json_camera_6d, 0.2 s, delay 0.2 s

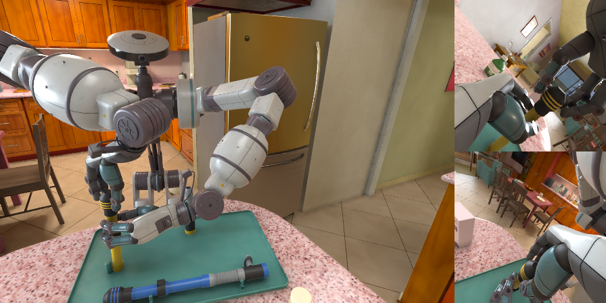R -298 116 604, -11 92 36, -81 -30 51, 48, tips 21 24 153, 30 92 155, 6 92 154. L -300 187 635, -95 8 32, 27 -37 89, 16, tips 23 -39 153, 31 -74 154, 6 -77 154. Camera 585, 2 -93 -38
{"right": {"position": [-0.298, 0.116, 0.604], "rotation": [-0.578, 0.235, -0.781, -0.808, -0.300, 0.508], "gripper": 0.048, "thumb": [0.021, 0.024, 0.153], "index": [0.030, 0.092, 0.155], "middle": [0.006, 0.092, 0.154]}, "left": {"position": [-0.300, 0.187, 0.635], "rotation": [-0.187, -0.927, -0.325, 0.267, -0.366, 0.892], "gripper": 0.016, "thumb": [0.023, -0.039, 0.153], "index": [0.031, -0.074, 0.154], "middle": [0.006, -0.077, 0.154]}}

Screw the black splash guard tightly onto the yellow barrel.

{"right": {"position": [-0.298, 0.117, 0.604], "rotation": [-0.580, 0.234, -0.780, -0.806, -0.301, 0.509], "gripper": 0.035, "thumb": [0.021, 0.028, 0.154], "index": [0.030, 0.084, 0.155], "middle": [0.006, 0.085, 0.154]}, "left": {"position": [-0.299, 0.189, 0.635], "rotation": [-0.188, -0.926, -0.327, 0.266, -0.369, 0.891], "gripper": 0.002, "thumb": [0.024, -0.070, 0.140], "index": [0.030, -0.054, 0.146], "middle": [0.007, -0.066, 0.149]}}
